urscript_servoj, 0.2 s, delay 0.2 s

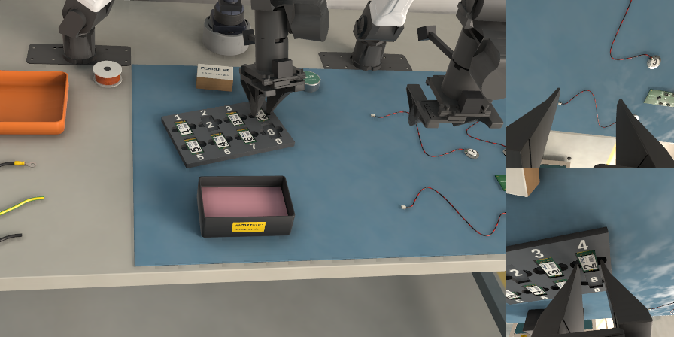R joints 61 22 100 44 104 43, 258 35 22, 32 9 -94, -28 96 0, 28. L joints 1 24 77 79 91 0, 397 297 113, 1 2 -100, 2 100 2, 75. Camera 1193 -210 748, -72 19 -67, 14 98 13
servoj([1.0664, 0.3912, 1.7375, 0.7668, 1.8118, 0.7484]) # right
rq_move(159) # right
servoj([0.0218, 0.4207, 1.3414, 1.3731, 1.5945, -0.0032]) # left
rq_move(0) # left

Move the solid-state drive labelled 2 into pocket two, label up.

servoj([1.0663, 0.3914, 1.7487, 0.7525, 1.8118, 0.7483]) # right
